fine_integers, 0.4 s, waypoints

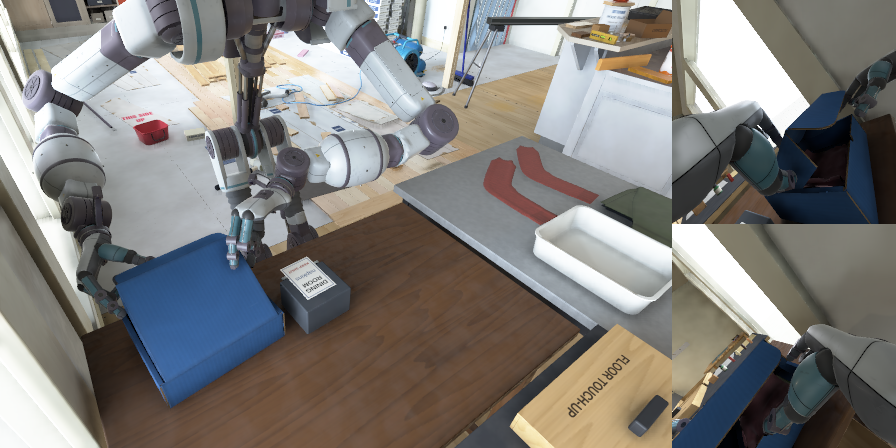R 420 -504 109, 75 58 -31, 60 -80 -3, 72, tips 21 -5 153, 21 121 155, 8 55 93. L 492 -300 140, 41 -49 -77, -42 64 -64, 27, tips 21 -25 153, 22 -91 155, 9 -54 93. Base. Camera 1116 -518 736, -63 47 -61, 58 82 3
41994,-50416,10936,-21594,-6980,-15493,7219,2134,-480,15327,2136,12084,15455,846,5474,9309,49151,-30028,13978,-8136,26092,-9170,2725,2095,-2516,15304,2180,-9147,15482,895,-5415,9262,0,0,0

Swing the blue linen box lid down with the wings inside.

39618,-49875,11365,-21906,-6521,-15731,7176,2143,-470,15331,2233,11957,15458,851,5417,9398,49245,-29940,13941,-7297,27441,-8393,2686,2111,-2487,15302,2187,-9103,15482,894,-5422,9283,-80,-20,2
